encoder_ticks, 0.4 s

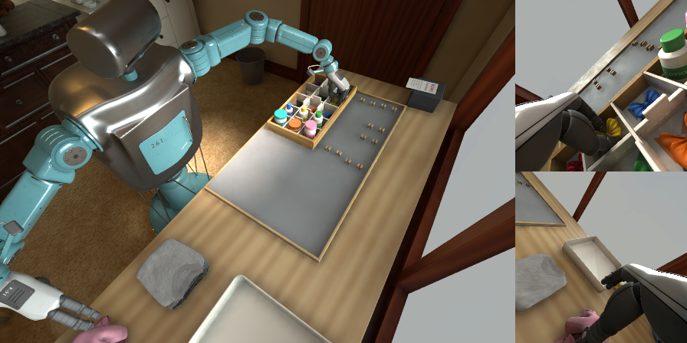R joints 12 65 47 122 81 -102 6, 417 -458 212, 0 0 -100, 99 17 0, 96, tips 15 -12 123, 21 106 124, 4 106 125. L joints 109 87 -108 75 106 -40 -19, 524 611 43, 0 0 -100, -100 0 0, 0, tips 16 -34 124, 16 -55 126, 6 -45 66. Torso joints 155. Base. Camera 803 -276 763, -39 44 -81, 81 59 -7
2187,2782,2588,3435,2974,892,2112,96,15,-12,123,21,106,124,4,106,125,3288,3041,825,2905,3251,1592,1831,0,16,-34,124,16,-55,126,6,-45,66,155,0,0,2048

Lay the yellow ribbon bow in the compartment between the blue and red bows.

2187,2782,2588,3435,2974,892,2112,96,15,-12,123,21,106,124,4,106,125,3276,3037,820,2902,3260,1608,1825,0,16,-40,123,17,-50,124,6,-44,67,155,0,0,2048
